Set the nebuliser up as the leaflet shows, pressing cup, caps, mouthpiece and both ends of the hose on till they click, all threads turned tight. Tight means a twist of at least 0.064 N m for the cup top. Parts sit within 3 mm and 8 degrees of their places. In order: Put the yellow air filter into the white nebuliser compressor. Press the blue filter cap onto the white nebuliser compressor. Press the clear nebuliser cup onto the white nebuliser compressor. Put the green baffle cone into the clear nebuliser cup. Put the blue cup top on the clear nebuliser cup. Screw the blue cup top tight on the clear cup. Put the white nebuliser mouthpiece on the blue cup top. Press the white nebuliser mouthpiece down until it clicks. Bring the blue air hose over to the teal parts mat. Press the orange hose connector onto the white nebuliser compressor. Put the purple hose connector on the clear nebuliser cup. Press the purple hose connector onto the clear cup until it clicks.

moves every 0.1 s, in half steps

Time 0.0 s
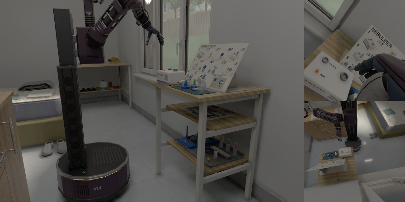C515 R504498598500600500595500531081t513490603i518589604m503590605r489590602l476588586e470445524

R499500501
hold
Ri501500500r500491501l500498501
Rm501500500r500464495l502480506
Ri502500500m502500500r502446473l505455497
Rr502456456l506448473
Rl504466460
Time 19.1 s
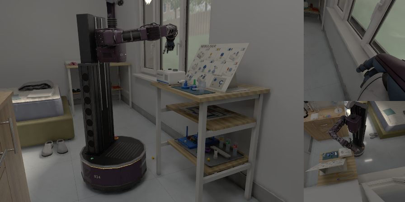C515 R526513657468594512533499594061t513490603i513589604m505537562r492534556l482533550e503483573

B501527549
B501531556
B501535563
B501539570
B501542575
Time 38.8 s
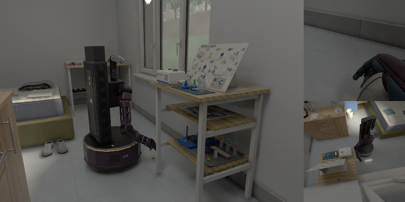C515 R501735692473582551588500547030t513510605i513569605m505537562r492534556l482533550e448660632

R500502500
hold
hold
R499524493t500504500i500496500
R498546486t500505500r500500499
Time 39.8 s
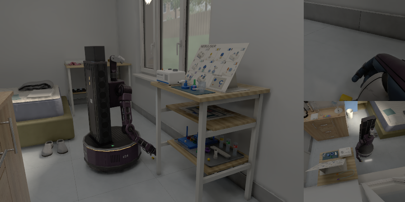C515 R501746689473582551588500547024t513514605i513564605m505537562r492534556l482533550e449664641

Ri500501500r500500499
Rr500500499
hold
R500502500
R499514501
R498526504500502500500
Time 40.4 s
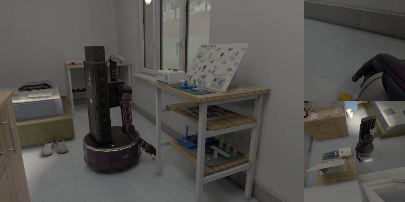C515 R500748689473582550588500547025t513513605i513565605m505537562r492534555l483533550e450664642

R498530504
R498528504
R498518504
hold
hold
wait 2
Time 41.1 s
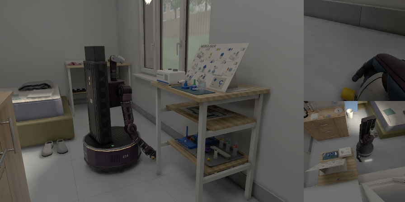C515 R500753690474582551589500546025t513513605i513565605m505537562r492534555l483533550e453665648

hold
R500500497
hold
hold
hold
R503510500t500505500i500495500
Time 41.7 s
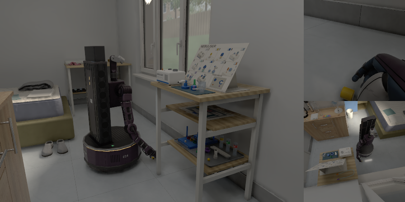C515 R500753689474582551589500546025t513513605i513565605m505537562r492534555l483533550e453665648

R506522500
R507528502500500503500t500505500
R504524504t500505500i500495500m500500501
R501514504500500500500t500504500
R500504503t500504500i500495500
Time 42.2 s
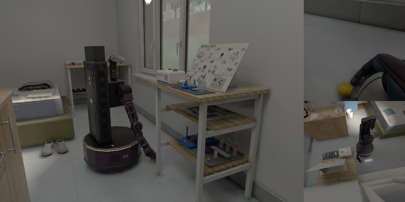C515 R502758689473582551589500546017t514518605i513558605m505536562r492534555l483533550e466664657

Rt499506500i500495500
Ri500495500
Rt499508499i500494500
R494504503t499509499i500493500
Rt498508499i500492499
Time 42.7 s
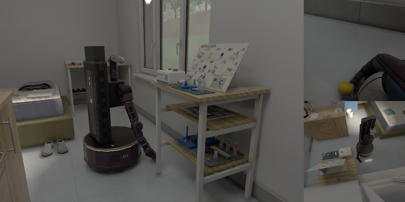C515 R502758690474582551589499546009t513524605i513554606m505536563r492534555l483533550e466664657

Rt499505499i500491499
Rt500502499i501494498
R493500498t500506498i501489497m500500498r500500499l500500499
R493486498t501510497i502485495m500500497r500500497l500500498
R496468501t501511497i502487496
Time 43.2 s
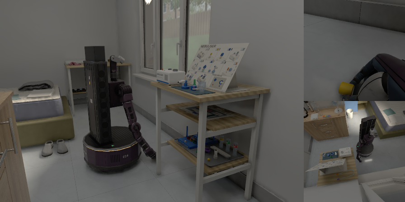C515 R501756690473582551589500546007t513524604i513551606m505537561r492534554l482533549e462665655

R497450506t501508498i501492498m500500497l501500498
R498440510t501507498i501494498m500500497r500500498l500500498
R497430514t501508498i501492498r500500498
R497430517t501509498i502491497m500500497r500500498l500500498e475478430
R498436516t501510498i502490497r500500498e489478439
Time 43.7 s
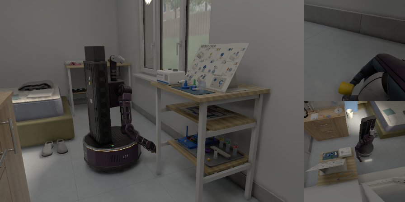C515 R501740692473582550589500546007t513524604i513551606m505537557r492533551l482533546e448662638

R498452513t501511497i502489496m500500497r500500498l501501498
R498474507r500501498
Rt501510497i501491497m500500498l500501498
Rt500506498i500494498m500501499
Rt500505499i500495499m500501500r499501500l500501500
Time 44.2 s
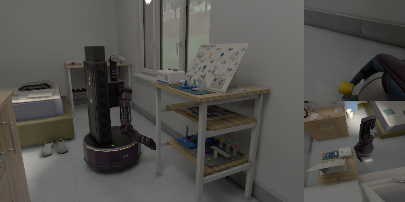C515 R501736694473582551589500546007t513525604i513552606m505537554r492534548l482534543e448660632

Rm500500502l500500501
R500496500r500501501l500500502
R500490500i501493498e501492501
R500484500e501484501
R500478500e501476504
